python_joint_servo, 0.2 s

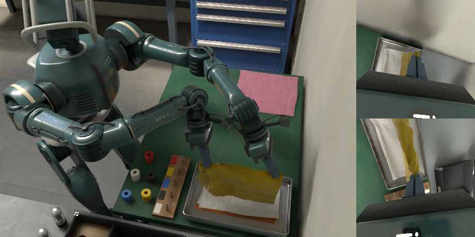R joints 100 0 -88 67 75 -97 37, 558 22 180, 34 -18 -92, 42 -85 32, 3. L joints 96 10 -87 43 -107 67 -113, 736 106 184, 57 -4 -82, 41 -85 32, 2. Torso joints 332. Base. Camera 990 -550 1076, -49 52 -70, 77 64 -6
right.servo_j([1.741, -0.001, -1.538, 1.172, 1.314, -1.700, 0.644])
right.gripper.move(0.003)
left.servo_j([1.669, 0.171, -1.516, 0.755, -1.874, 1.163, -1.971])
left.gripper.move(0.002)
torso.move(0.332)
base.move(0.000, 0.000, 0.000)

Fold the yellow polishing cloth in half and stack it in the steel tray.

right.servo_j([1.738, 0.020, -1.562, 1.172, 1.287, -1.702, 0.613])
right.gripper.move(0.000)
left.servo_j([1.653, 0.098, -1.504, 0.645, -1.869, 1.113, -1.990])
left.gripper.move(0.000)
